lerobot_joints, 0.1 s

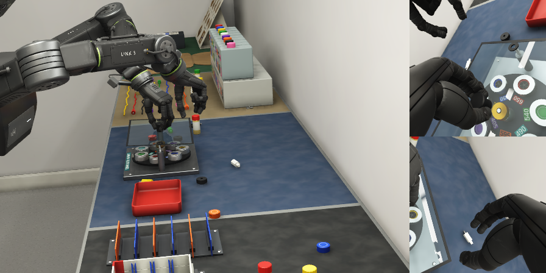R joints 116 29 -111 84 111 -48 4, 593 -48 163, 0 0 -100, 68 73 0, 34, tips 13 16 105, 20 63 106, 6 63 106, -8 34 55, -18 33 50. L joints 117 33 -112 117 72 -56 69, 494 32 104, 0 0 -100, -92 40 0, 12, tips 12 -27 104, 20 -50 105, 5 -51 105, -8 -34 49, -18 -34 44. Torso joints 626. Base. Camera 827 -1699 604, -12 95 -29, 99 10 -7
{"right_j1.pos": 116.4, "right_j2.pos": 28.9, "right_j3.pos": -110.8, "right_j4.pos": 84.5, "right_j5.pos": 110.9, "right_j6.pos": -48.5, "right_j7.pos": 4.4, "right_grip.pos": 43, "right_thumb_x.pos": 12.7, "right_thumb_y.pos": 15.8, "right_thumb_z.pos": 104.7, "right_index_x.pos": 19.8, "right_index_y.pos": 62.7, "right_index_z.pos": 105.6, "right_middle_x.pos": 5.9, "right_middle_y.pos": 62.6, "right_middle_z.pos": 105.6, "right_ring_x.pos": -8.0, "right_ring_y.pos": 34.0, "right_ring_z.pos": 55.3, "right_little_x.pos": -18.0, "right_little_y.pos": 33.1, "right_little_z.pos": 50.2, "left_j1.pos": 116.7, "left_j2.pos": 32.7, "left_j3.pos": -111.5, "left_j4.pos": 116.6, "left_j5.pos": 72.0, "left_j6.pos": -56.5, "left_j7.pos": 68.9, "left_grip.pos": 14, "left_thumb_x.pos": 12.4, "left_thumb_y.pos": -26.6, "left_thumb_z.pos": 103.9, "left_index_x.pos": 19.7, "left_index_y.pos": -50.1, "left_index_z.pos": 105.4, "left_middle_x.pos": 5.2, "left_middle_y.pos": -51.3, "left_middle_z.pos": 105.3, "left_ring_x.pos": -8.0, "left_ring_y.pos": -33.8, "left_ring_z.pos": 49.3, "left_little_x.pos": -17.9, "left_little_y.pos": -33.6, "left_little_z.pos": 44.1, "t1.pos": 626.1, "forward.pos": 0.0, "left.pos": 0.0, "turn_left.pos": 0.0}

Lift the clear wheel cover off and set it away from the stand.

{"right_j1.pos": 116.4, "right_j2.pos": 28.8, "right_j3.pos": -110.8, "right_j4.pos": 84.4, "right_j5.pos": 110.9, "right_j6.pos": -48.5, "right_j7.pos": 4.4, "right_grip.pos": 43, "right_thumb_x.pos": 12.5, "right_thumb_y.pos": 15.7, "right_thumb_z.pos": 104.7, "right_index_x.pos": 19.8, "right_index_y.pos": 63.1, "right_index_z.pos": 105.5, "right_middle_x.pos": 5.8, "right_middle_y.pos": 62.7, "right_middle_z.pos": 105.6, "right_ring_x.pos": -8.0, "right_ring_y.pos": 34.0, "right_ring_z.pos": 55.4, "right_little_x.pos": -17.9, "right_little_y.pos": 33.2, "right_little_z.pos": 50.2, "left_j1.pos": 116.5, "left_j2.pos": 34.0, "left_j3.pos": -111.4, "left_j4.pos": 111.9, "left_j5.pos": 75.3, "left_j6.pos": -55.1, "left_j7.pos": 62.0, "left_grip.pos": 0, "left_thumb_x.pos": 13.3, "left_thumb_y.pos": -38.6, "left_thumb_z.pos": 100.9, "left_index_x.pos": 18.7, "left_index_y.pos": -43.0, "left_index_z.pos": 103.4, "left_middle_x.pos": 5.2, "left_middle_y.pos": -45.3, "left_middle_z.pos": 102.3, "left_ring_x.pos": -8.1, "left_ring_y.pos": -34.9, "left_ring_z.pos": 48.0, "left_little_x.pos": -17.8, "left_little_y.pos": -34.7, "left_little_z.pos": 42.8, "t1.pos": 626.2, "forward.pos": 0.1, "left.pos": -0.2, "turn_left.pos": 0.0}
